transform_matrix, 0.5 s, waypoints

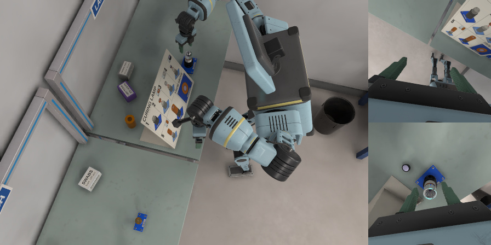R 430 -338 140, 0 1 -100, -72 -69 -1, 58. L 392 272 399, 0 0 -100, 0 -100 0, 110. Base. Camera 448 722 1521, 0 -40 -92, -100 1 0
right matrix: 0.695 -0.719 0.002 0.430 -0.719 -0.694 0.007 -0.338 -0.004 -0.006 -1.000 0.140; gripper: 0.058
left matrix: 1.000 0.000 0.001 0.392 0.000 -1.000 -0.001 0.272 0.001 0.001 -1.000 0.399; gripper: 0.110
base: 0.000 0.000 0.000

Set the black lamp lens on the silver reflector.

right matrix: 0.535 -0.845 -0.004 0.506 -0.845 -0.535 0.012 -0.333 -0.012 -0.003 -1.000 0.096
left matrix: 1.000 0.000 0.001 0.392 0.000 -1.000 0.000 0.272 0.001 0.000 -1.000 0.399
